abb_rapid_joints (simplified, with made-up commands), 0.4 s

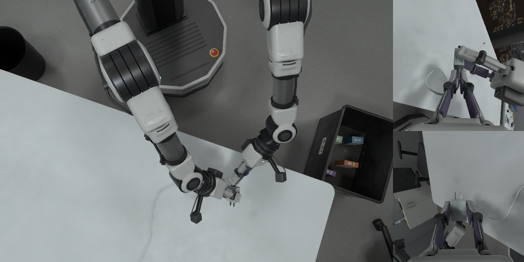R joints 109 -3 69 82 -24 -26, 776 -134 112, 52 41 -75, -50 -57 -66, 33. L joints 102 -19 56 92 -37 123, 738 -101 118, 36 -72 -59, -18 -68 71, 5. Torso joints 639. Camera 663 -208 1108, -11 7 -99, 44 90 1
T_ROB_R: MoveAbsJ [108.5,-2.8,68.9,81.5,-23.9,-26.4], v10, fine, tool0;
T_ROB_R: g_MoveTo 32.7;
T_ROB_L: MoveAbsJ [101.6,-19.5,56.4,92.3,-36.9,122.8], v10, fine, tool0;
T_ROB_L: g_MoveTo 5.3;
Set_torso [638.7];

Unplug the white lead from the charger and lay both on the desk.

T_ROB_R: MoveAbsJ [108.2,-2.7,68.2,81.8,-23.0,-26.4], v20, fine, tool0;
T_ROB_R: g_MoveTo 0.0;
T_ROB_L: MoveAbsJ [106.5,-19.7,66.8,99.7,-39.2,114.2], v150, fine, tool0;
T_ROB_L: g_MoveTo 0.0;
